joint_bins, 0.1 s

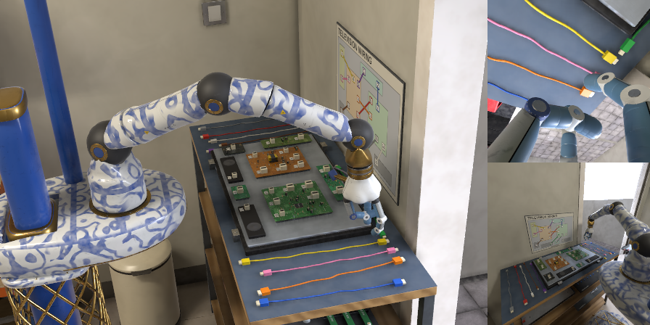R joints 33 57 18 61 -16 59 -15, 635 -250 98, 9 -1 -100, 100 -1 9, 38, tips 0 25 109, 24 14 148, -24 14 148. Torso joints 590. Base. Camera 124 -1533 1053, 15 86 -49, 98 -21 -6

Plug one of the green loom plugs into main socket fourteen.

128 128 128 128 128 128 128 199 128 99 130 139 134 126 118 134 126 128 128 128 128
